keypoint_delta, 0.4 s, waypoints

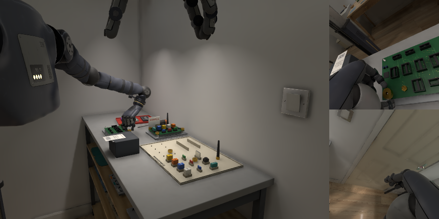R -9 -39 304, 0 100 0, 100 0 6, 96, tips 15 -12 123, 21 106 124, 4 106 125, -13 107 122, -28 104 102. L -195 369 1176, 0 100 0, 69 0 72, 16, tips 16 -25 125, 15 -67 125, 6 -44 66, -10 -42 60, -22 -40 54. Base. Camera 414, 0 21 98, 100 0 0

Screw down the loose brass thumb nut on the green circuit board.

R500500500 L500491500489500502511500497t499500500i500499500m500499505r500500505l500500504
